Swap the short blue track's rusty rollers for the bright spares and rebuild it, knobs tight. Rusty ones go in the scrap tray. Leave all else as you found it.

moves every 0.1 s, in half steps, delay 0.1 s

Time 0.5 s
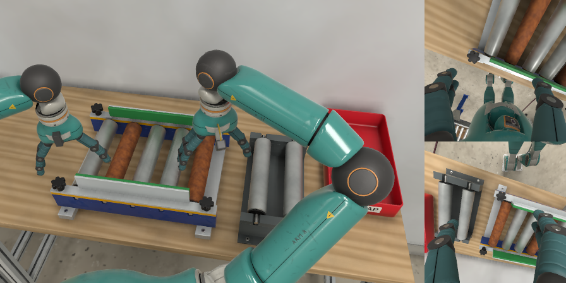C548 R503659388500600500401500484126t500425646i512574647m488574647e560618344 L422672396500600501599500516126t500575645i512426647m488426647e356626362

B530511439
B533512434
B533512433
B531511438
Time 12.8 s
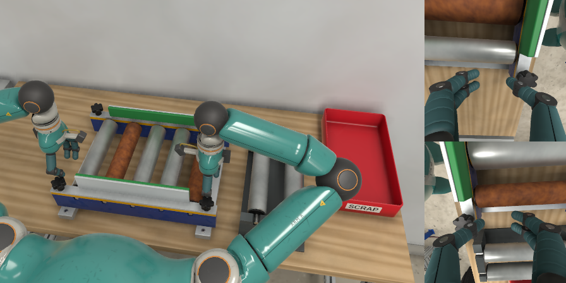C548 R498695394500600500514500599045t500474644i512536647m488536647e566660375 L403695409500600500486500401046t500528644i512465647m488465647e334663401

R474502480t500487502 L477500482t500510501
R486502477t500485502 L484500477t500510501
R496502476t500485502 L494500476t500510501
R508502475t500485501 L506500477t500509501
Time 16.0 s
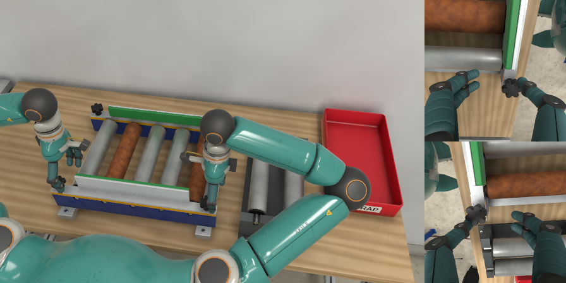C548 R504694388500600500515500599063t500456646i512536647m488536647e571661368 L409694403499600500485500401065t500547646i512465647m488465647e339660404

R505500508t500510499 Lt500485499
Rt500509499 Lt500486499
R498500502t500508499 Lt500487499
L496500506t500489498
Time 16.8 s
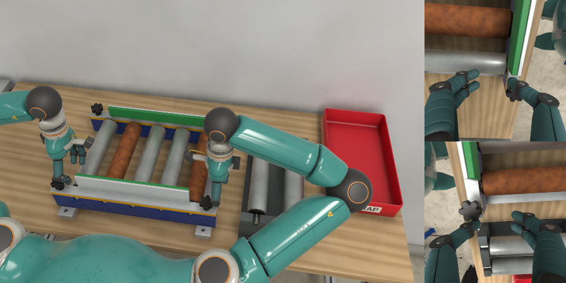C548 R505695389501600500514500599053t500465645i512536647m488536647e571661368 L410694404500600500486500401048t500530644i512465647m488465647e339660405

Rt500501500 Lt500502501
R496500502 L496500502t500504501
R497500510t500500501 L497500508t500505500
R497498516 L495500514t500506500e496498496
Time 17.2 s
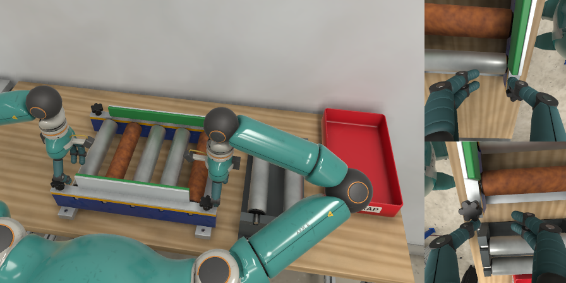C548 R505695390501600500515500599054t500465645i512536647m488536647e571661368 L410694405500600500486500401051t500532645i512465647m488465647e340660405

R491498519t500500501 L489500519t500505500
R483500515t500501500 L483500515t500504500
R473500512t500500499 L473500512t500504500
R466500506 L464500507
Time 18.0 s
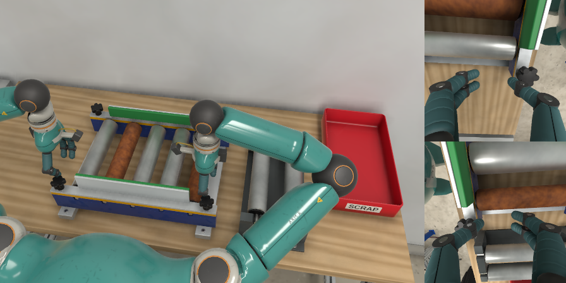C548 R496694394500600500515500599047t500471644i512536647m488536647e564659377 L401694408500600500486500401051t500532645i512465647m488465647e332661398

R488502475t500485502 L488500475t500512501
R498502474t500485501 L498500476t500510501
R508502475t500487501 L509498479
R519502479t500490500 L517498483t500503500
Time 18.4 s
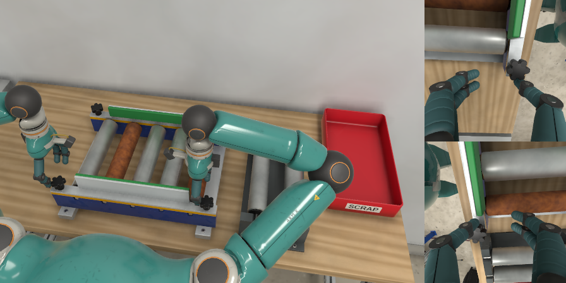C548 R495694389501600501515499599062t500457646i512536647m488536647e564658376 L400694403499600500485500401062t500544646i512465647m488465647e330661396

R527502486t500496500 L525498488t500501500
R531500492t500499500 L532498494t500498499
R534500498t500504500 L534498500t500496499
R532500504t500507500 L534498506t500492499
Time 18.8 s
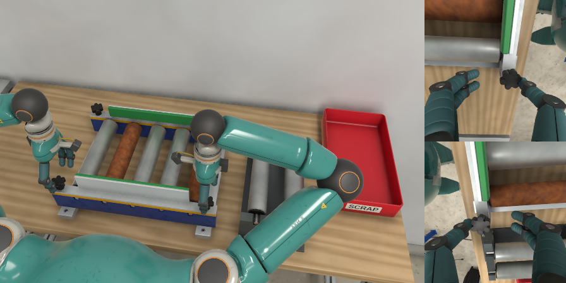C548 R500694387500600500515499599066t500452646i512536647m488536647e569659371 L405694402499600500485500401066t500548646i512465647m488465647e335660401

R529502512t500509500 L529500514t500490499e526494520
R523500516t500511499 L524500520t500488499e519494515
R515500519t500511499 L514500523t500486499
R504500522t500511499 L502500524t500485499
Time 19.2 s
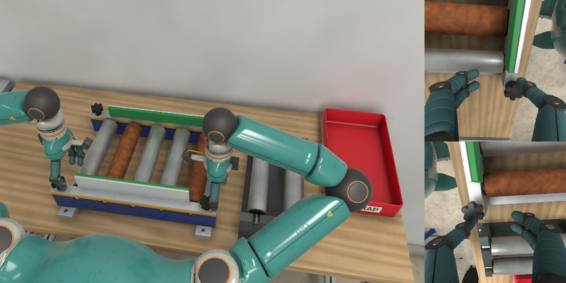C548 R505694390500600500515500599060t500459645i512536647m488536647e571661368 L410694404500600500485500401062t500544645i512465647m488465647e339659404

R491500521t500509499 L490500523t500486499
R481500517t500507499 L479500520t500489499
R475498512 L473500514t500494500
R468498506t500501500 L468500506t500499501
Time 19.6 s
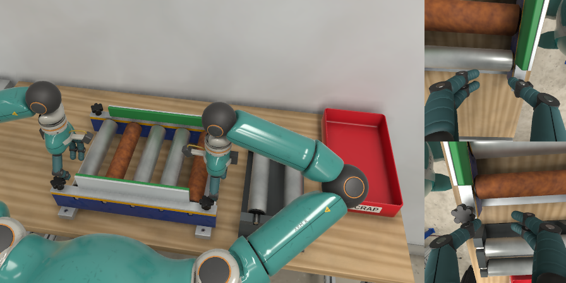C548 R503694394501600500514500599049t500470644i512536647m488536647e569661372 L408694408499600500486500401047t500529644i512465647m488465647e337661403

R464500499t500497501 L466500500t500502501
R463500493t500493502 L468500494t500506501
R469502484t500490502 L471500486t500509501
R476502480t500487502 L477500482t500510501
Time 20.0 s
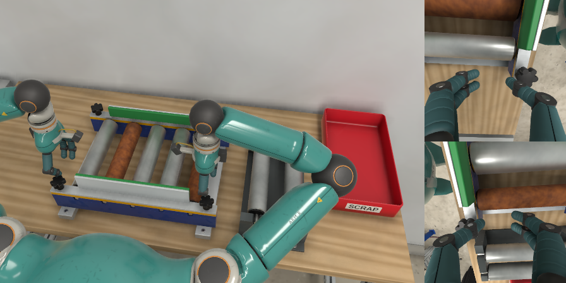C548 R496694393501600500515500599046t500473644i512536647m488536647e564660377 L401694408500600500486500401046t500528644i512465647m488465647e332661398

R488502477t500486502 L486500479t500511502
R498502476t500486502 L496500478t500511501
R508502475t500487502 L507500479t500510501
R516502477t500488501 L515498481t500509501
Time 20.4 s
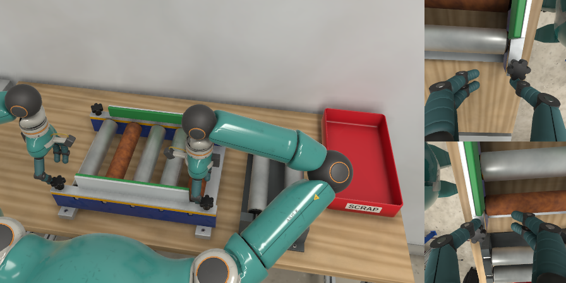C548 R494694390500600500515500599057t500462646i512536647m488536647e564659377 L399694404499600500485500401056t500537646i512465647m488465647e330661396

R521500484 L517498487
R516500493t500497500 L516498495
R510500497t500501500 L512498499t500499500
R504500496t500504500 L506500498t500497499
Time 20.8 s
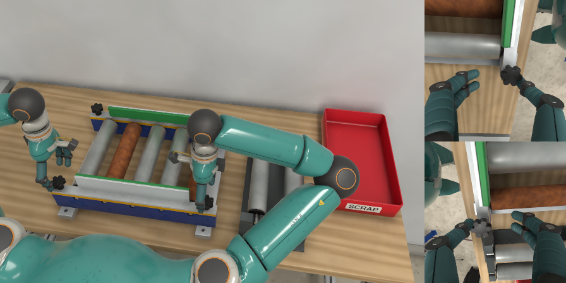C548 R496694388500600501515499599065t500454646i512536647m488536647e566659374 L402694402499600500485500401063t500545646i512465647m488465647e332660398

R493502482t500506499 L493500484t500494499
R484502473500502500500t500507499 L486500473t500494499
R486500479500520500500t500506499 L494500472t500495500
R497500488500542500500 L506500477500498500500
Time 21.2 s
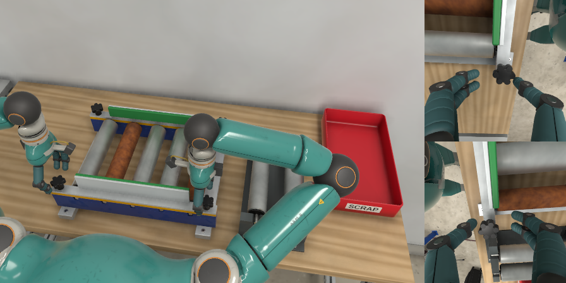C548 R494694384501600501521499598058t500461645i512536647m488536647e565657375 L400694398500600501485500401057t500539645i512465647m488465647e330660395

R507500491498566502500t500502500 L515500483498496500500
R511500491498584502500 L515500485e511490507
R511500489500592500500 L509500491
R509500489500588500500
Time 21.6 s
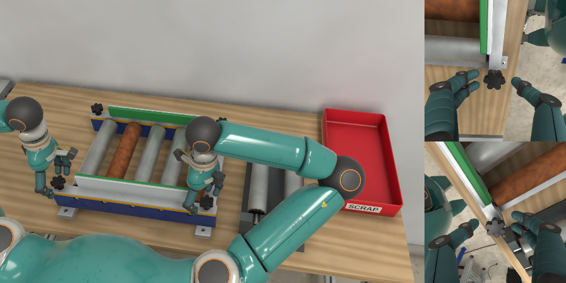C548 R496694382501600500571499570056t500463645i512536647m488536647e567654370 L403694395499600500487500401056t500537646i512465647m488465647e332658397

R505500492498570502500 L500500500
R504500496498546500500
R504500498500522500500e503492488
hold
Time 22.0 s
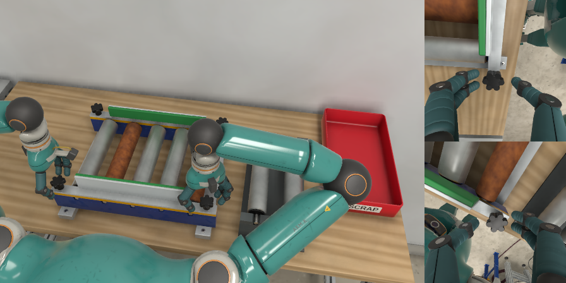C548 R497694380501600500592500539056t500463645i512536647m488536647e568653367 L403694395499600500487500401056t500537646i512465647m488465647e332658397

hold
R500500500500500500500
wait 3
R498500502500494500500t500505500i500495500m500495500 L500498500500502500500t500495500i500505500m500505500
R498498502500490500500t500512500i500488500m500488500 L500498500502504500500t500488500i500512500m500512500
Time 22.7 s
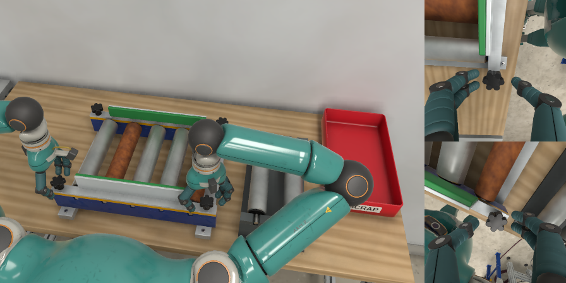C548 R497694380500600500592500539056t500463645i512536647m488536647e568652366 L403694395499600500487500401055t500537646i512465647m488465647e332658397

R498498502500490500500t500512500i500488500m500488500 L500498502502504498500t500488500i500512500m500512500
R500498500500490500500t500512500i500488500m500488500 L500498502500504498500t500487500i500512500m500512500
R500498500t500512500i500488500m500488500 L500498500t500487500i500512500m500512500
Rt500502499i500498499m500498499 Lt500497499i500502499m500502499
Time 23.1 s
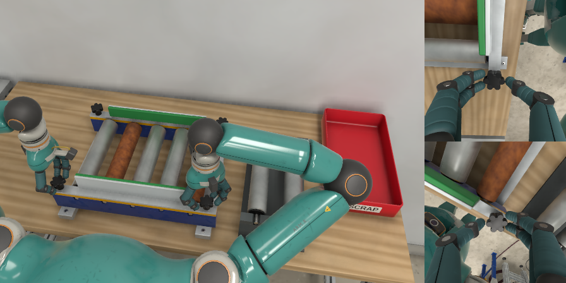C548 R497694381500600500589500546029t500476645i512523647m488523647e568653367 L403693395500600500484500401029t500524646i512477647m488478647e332659396

Rt500506497i500495498m500496498 Lt500493497i500505498m500504498
Rt500513494i500491496m500491496 Lt500487494i500509496m500508496
Rt500517494i500488496m500488496 Lt500485494i500510497m500510497
Lt500484494i500512496m500511497
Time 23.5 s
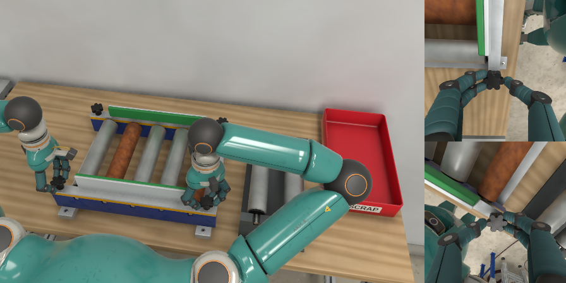C548 R497694381500600500589500546025t500478645i512521646m488521646e568653367 L403693395500600500484500401026t500522645i512479646m488479646e332659396

Ri500488496m500488496 Lt500483494i500513496m500512497
R500498500500494500500t500511497i500492498m500492498 L500498502500494500500m500512496
R502498500500462500500 L502498502500464500500
R502498500500426500500 L502498500500432500500
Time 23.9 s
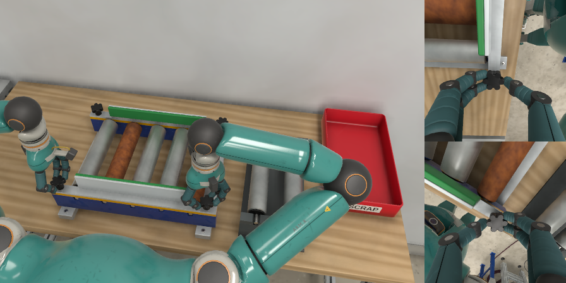C548 R497694381500600500586500551025t500478645i512521646m488521646e568653367 L403693395500600500489500401025t500522645i512480646m488480646e332658396

R502500500500404500500 L502498502500410502500
R504500498502392500500 L502498502500400502500t500485495i500510497m500510497e499484490
R504500500502388500500e501518510 L502498502502396500500t500487496i500509498m500508498
R502500500502388498500t500513495i500490497m500490497 L502498502502396500500t500485494i500510497m500509497
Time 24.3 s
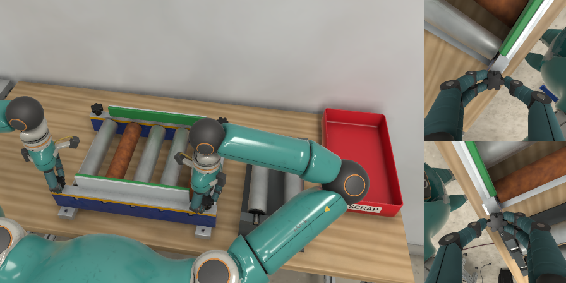C548 R498694380500600500530500595025t500478645i512521646m488521646e568657370 L404693395500600500553500415025t500522645i512480646m488480646e332656395

R502500500500396498500t500514494i500489496m500489496 L502500504500402500500t500483494i500512496m500511497
R504500502500412498500t500516494i500488496m500487496 L502500504500416500500t500482493m500512496
R502496502500446500500 L500496502500450500500
R500494500 L500494502
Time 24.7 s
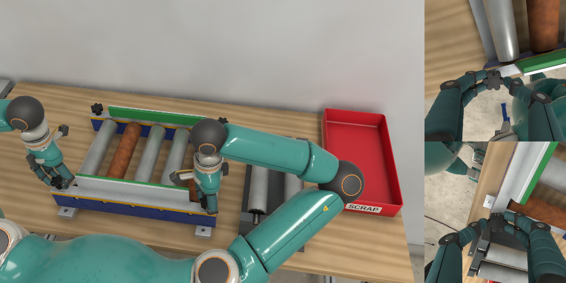C548 R498693380500600500461500592025t500479645i512521646m488521646e568661373 L404693395500600500594500466025t500522645i512479647m488480646e332654394

Rt500513496i500490497m500489497
Rt500510497i500492498m500491498 Lt500488496i500509497m500508498
Rm500491497 Li500510497
Li500509497
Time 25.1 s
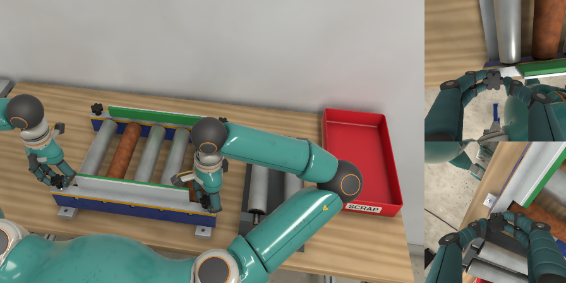C548 R498693380500600500458500591025t500478645i512521646m488521647e568661373 L404692395500600500595500468025t500522645i512479647m488480646e332654394

R500498500 L498496502
R500490500 L498482502
R500480502 L496468504500502500500i500510497
R507476508500502500500 L495474510500520500500e504492498
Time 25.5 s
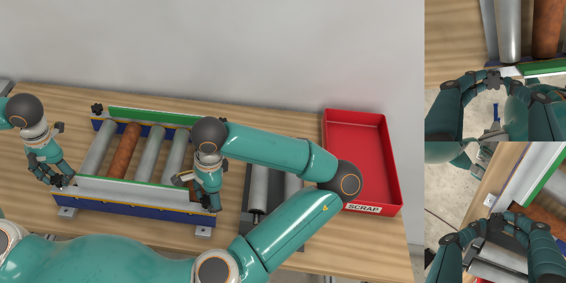C548 R498691380500600500458500591025t500478645i512521646m488521646e567660373 L404690396500600500595500468025t500522645i512479647m488480646e332654394

R513478513500508500500e503482482 L491486517500540500500
R522486522500522500500e516480465 L488496523500552500500
R528496528500536500500 L486500527500558500500
R533504534500542500500 L484502529500560500500m500509497
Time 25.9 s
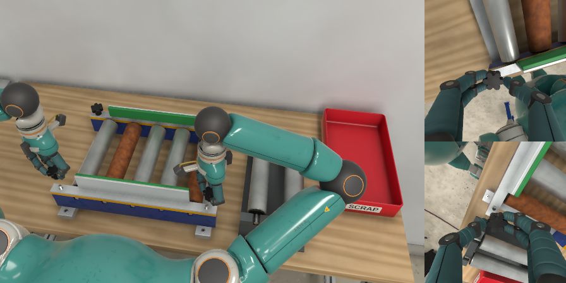C548 R502688385500600500473500596025t500478645i512521646m488521646e570657368 L401687400500600500577500437025t500522645i512479647m488480646e331655394

R535506538500542500500 L484504529500560500500t500486495i500512496m500511497
R535510538500542500500 L484504529502562500500t500484494i500513495m500512496
R531516536502540500500 L486504527502562500500t500483494
R527524534502532500500 L486506527500560500500
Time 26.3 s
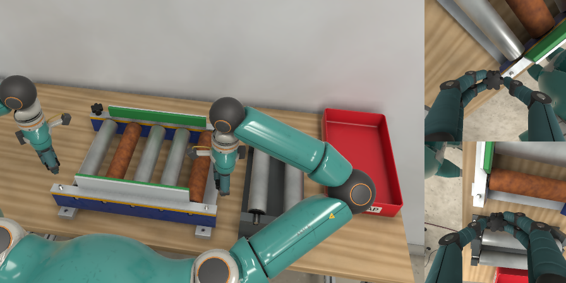C548 R509689392500600500500500600025t500478645i512521646m488521646e573660364 L398688406500600501546500411025t500521645i512479646m488480646e330658394

R522534532500522500500 L486508525500560500500e494510496
R516548529500512500500 L488512523500562500500e494506494
R512560523 L490516523500560500500
R505564520t500512496i500491497 L490534531500544500500
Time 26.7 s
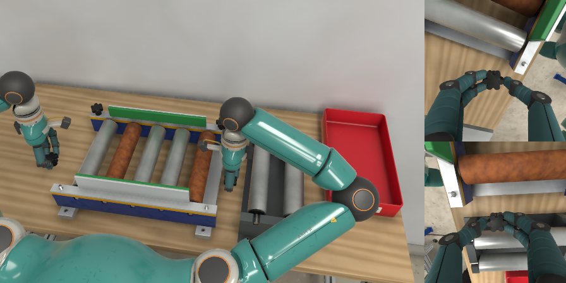C548 R513698398500600500515500599025t500478645i512521646m488521646e575664363 L395690411500600500503500400025t500521645i512479646m488480646e328661393

R503562520t500511496 L491556537500526500500t500486495i500511496m500510496
R501556516 L497578536t500489496i500509497m500508497
R501546510 L500588528502502500500t500488496i500510497m500509497
R500536504 L501578518t500486495i500512496m500510497
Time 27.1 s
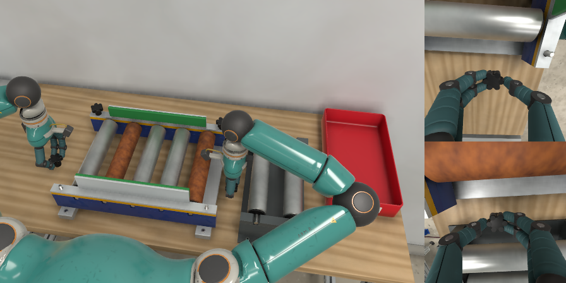C548 R514711402500600500515500599025t500478645i512521646m488521646e576668363 L394703419500600500486500401025t500521645i512479646m488480646e326666393

R500528500 L501562510t500484494i500513496m500512496
R500522500 L500544506i500514496
R500518500 L500530502t500489496i500510497m500508497
L502516498
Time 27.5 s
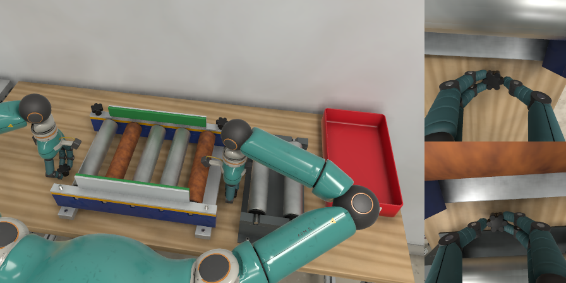C548 R514717402500600500515500599025t500478645i512521646m488521646e576670363 L394716421500600500486500401025t500521645i512479646m488480646e325669393

R500502500 Lm500508498
L500498500
hold
hold
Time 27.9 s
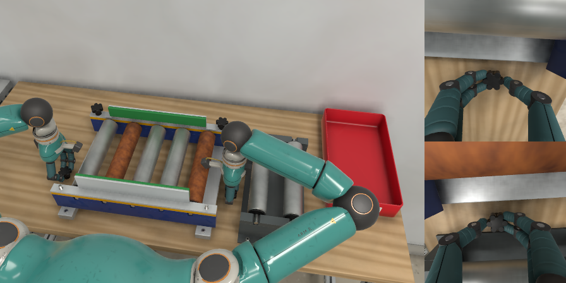C548 R514718402500600500515500599025t500478645i512521646m488521646e576670363 L394717420500600501486501401025t500521645i512479646m488479646e325669393

hold
Rt500506498i500496499m500496499 Lt500494499i500505499m500504499
R500500500t500500499i500499500m500499500 Lt500499500i500501500m500501500
Rt500499500i500502500m500501500 Lt500501500i500499500m500498500
Rt500497500i500503500m500503500 Lt500502500i500497500m500497500
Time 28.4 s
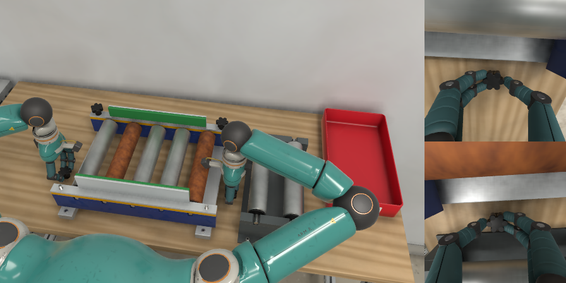C548 R514718402500600500515500599027t500477645i512521646m488521646e576670363 L394717420500600501486501401027t500523646i512478647m488479646e325669393

Rt500497500i500504500m500504500 Lt500504500i500496500m500496500
Rt500495500i500505500m500505500 Lt500505500i500495500m500495500
Rm500504500
Ri500503500m500503500 Lm500497500
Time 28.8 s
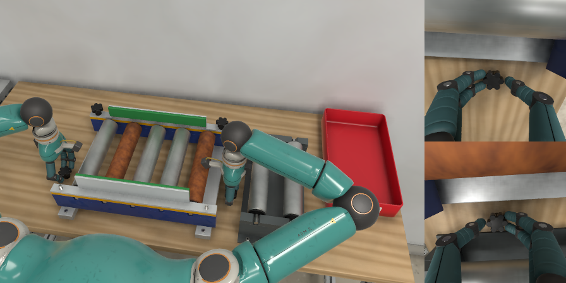C548 R514718402500600500515500599036t500473645i512526647m488526647e576670363 L394717420500600501486501401036t500527646i512474647m488474647e325669393

R500496500t500504500i500497500m500497500 L500496500t500496500i500504500m500503500
R500482500t500504499 L500482500t500494498i500504499m500504499e504490500
R500464500t500502500i500497500m500497500e496482500 L500464500t500497500i500503500m500503500e506484500
R498442498t500503499i500497499m500497499 L502442498500502500500t500495499i500504499m500503499
